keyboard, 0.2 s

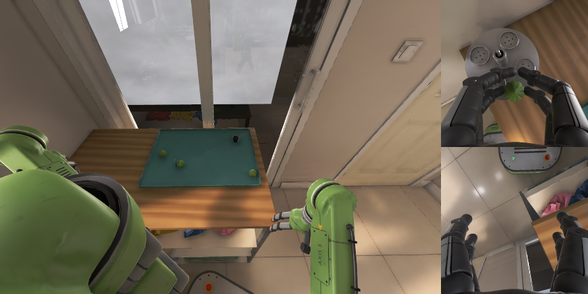R 252 603 175, 0 100 0, -91 0 42, 126, tips 18 -74 147, 18 74 147, -18 74 147, -18 -74 147. L -573 477 330, -46 84 28, 51 -1 86, 2, tips 18 12 143, 18 -6 141, -18 -22 146, -18 23 146. Base. Head 25 46. Camera 663, 0 72 70, 100 0 0

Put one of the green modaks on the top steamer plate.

L> a18 r5 s20 x1
